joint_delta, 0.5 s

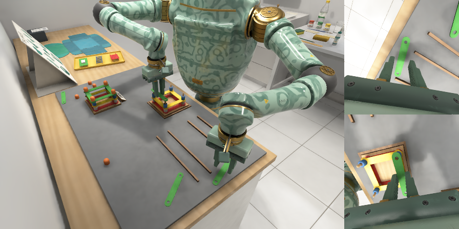R joints 107 18 -100 110 -115 96 -11, 412 -28 94, 0 0 -100, 95 -30 0, 17. L joints 78 50 -69 85 113 -113 -110, 552 332 44, 0 -1 -100, 1 -100 1, 33. Torso joints 280. Base. Camera 941 446 550, -61 -48 -63, -60 80 -2

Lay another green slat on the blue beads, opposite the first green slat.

R480497488495484485512493 L473492504488466532478500 B500500500
